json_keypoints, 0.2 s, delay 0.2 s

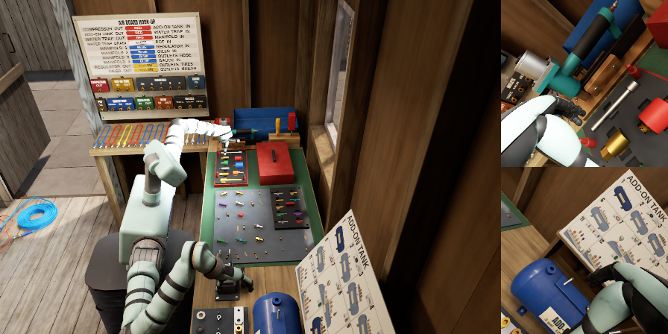R 387 -398 360, 0 0 -100, 100 0 0, 81, tips 13 -10 103, 18 89 104, 3 90 105. L 343 759 87, -11 0 -99, 3 -100 0, 78, tips 12 8 104, 18 -86 105, 5 -78 106. Base. Camera 420 -1111 1359, 3 80 -60, 100 -6 -2
{"right": {"points": [386.9, -397.7, 480.0, 336.5, -397.6, 360.0, 437.1, -397.7, 360.0], "thumb": [12.7, -10.4, 103.3], "index": [17.8, 89.0, 104.3], "middle": [3.4, 89.7, 105.3]}, "left": {"points": [356.2, 759.9, 206.3, 344.6, 710.7, 87.0, 341.2, 808.3, 87.0], "thumb": [12.4, 8.1, 104.0], "index": [18.5, -86.0, 105.0], "middle": [4.8, -78.2, 105.9]}, "base": [0.0, 0.0, 0.000]}

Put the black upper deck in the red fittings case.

{"right": {"points": [386.8, -398.0, 480.0, 336.4, -397.7, 360.0, 437.0, -397.8, 360.0], "thumb": [12.6, -10.3, 103.3]}, "left": {"points": [357.2, 758.3, 211.4, 345.6, 709.5, 92.2, 342.2, 806.1, 92.2], "thumb": [12.3, 1.9, 104.4], "index": [19.8, -81.0, 105.4], "middle": [5.0, -79.5, 105.2]}, "base": [0.1, -0.1, 0.000]}
